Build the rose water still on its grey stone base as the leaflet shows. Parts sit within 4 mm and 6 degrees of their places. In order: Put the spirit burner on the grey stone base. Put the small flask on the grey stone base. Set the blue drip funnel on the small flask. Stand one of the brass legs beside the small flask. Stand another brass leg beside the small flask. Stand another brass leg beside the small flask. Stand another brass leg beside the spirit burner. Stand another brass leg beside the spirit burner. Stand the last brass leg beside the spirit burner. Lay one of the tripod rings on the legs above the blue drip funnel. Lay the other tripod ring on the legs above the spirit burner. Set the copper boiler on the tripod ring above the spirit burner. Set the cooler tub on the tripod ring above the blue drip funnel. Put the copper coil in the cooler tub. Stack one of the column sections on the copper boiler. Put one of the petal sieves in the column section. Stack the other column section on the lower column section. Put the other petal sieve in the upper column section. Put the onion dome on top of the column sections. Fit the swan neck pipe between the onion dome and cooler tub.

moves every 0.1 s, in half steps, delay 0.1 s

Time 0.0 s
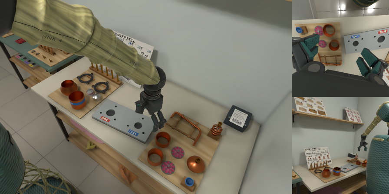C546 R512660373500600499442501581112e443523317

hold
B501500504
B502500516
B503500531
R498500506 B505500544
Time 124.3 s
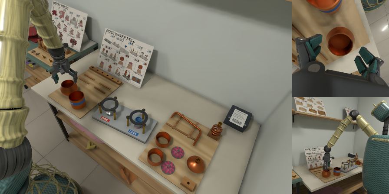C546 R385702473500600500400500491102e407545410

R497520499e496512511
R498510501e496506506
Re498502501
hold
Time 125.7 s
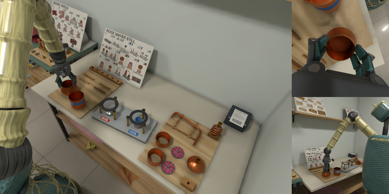C546 R385703473500600500400500491078e407547411

R507432497
R513412490
R530404483
R544410472
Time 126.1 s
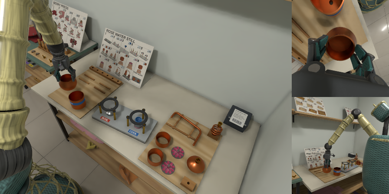C546 R390685470500600500400500491078e411536399

R562426462
R575444456e560460437
R581462451e562470442
R589474448e558476444
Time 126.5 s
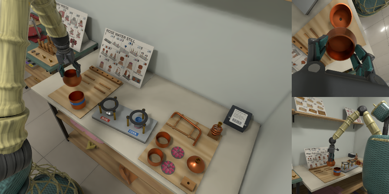C546 R404674461500600500400500491078e424527385

R590480446e558480444
R590482446e556484443
R590484446e553486442
R590484446e555488441
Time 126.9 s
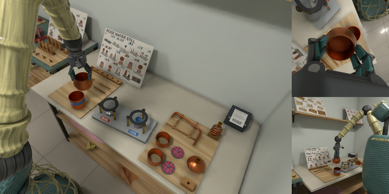C546 R424671449499600500400499491078e437523372

R588484446e554490439
R589484448e550492439
R583490451499500498500e545496443
R572498455e539500455
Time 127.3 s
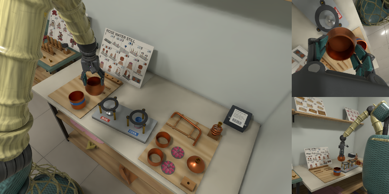C546 R443668438499600500400499491078e449521359

R551518467
R531532482
R513532494
R502520499
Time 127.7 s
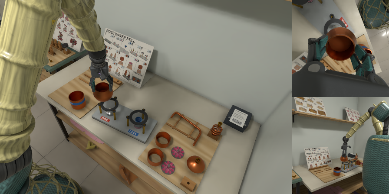C546 R451674433500600500400500491078e453523358

R499508498
hold
hold
hold
hold
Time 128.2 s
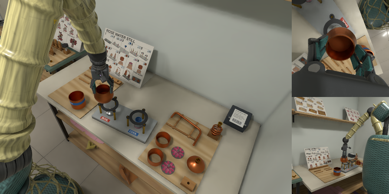C546 R451676433500600500400500491078e453524360

R507500495
R515504489
R519506488
R520508487
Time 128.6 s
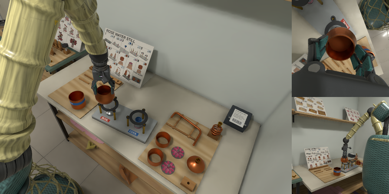C546 R454677431500600500400500491078e455524359

R519510488
R517510488
R514508492
R508506494
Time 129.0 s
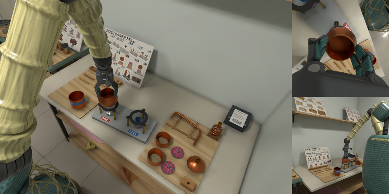C546 R457679429500600500400500491078e457525358

R503506497
R502508499
R500512500
R500512500
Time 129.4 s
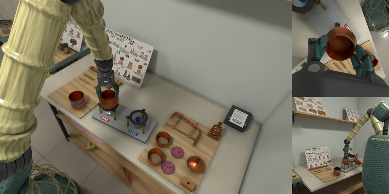C546 R458682429500600500400500491078e458526360

R498506501
R497500499
hold
hold
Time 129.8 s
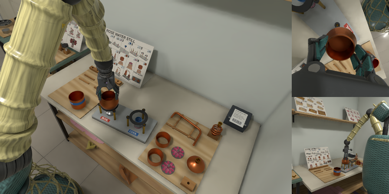C546 R458683428500600500400500491078e458527361

R500498500
R500500500500500500516
hold
hold
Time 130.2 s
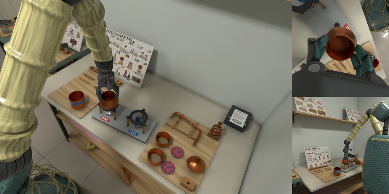C546 R458683428500600500400500491093e458527361

hold
hold
hold
R500482500
R498464501
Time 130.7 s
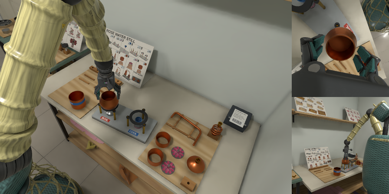C546 R458683428500600500400500491094e458526360

R486442504
R471432508500502500504e479474457
R443452519500504500500e464478487
R417486525500506500506e448486527
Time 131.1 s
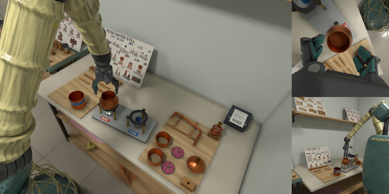C546 R451670430500600500400500492098e452521353

R407512532500506500500e441494554
R406528530500506500500e440502563
R407532527500506500500e441508565
R407532527501506502505e440510563
